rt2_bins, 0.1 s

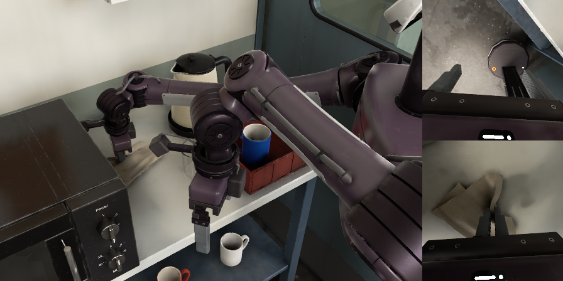R 710 -212 33, 11 -19 -97, 52 -82 22, 7. L 370 181 292, -1 0 -100, -13 -99 0, 110. Camera 288 661 866, 14 -76 -64, -98 -19 1

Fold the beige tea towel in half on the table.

0 128 129 126 129 127 125 243 128 128 128 128 128 128 0
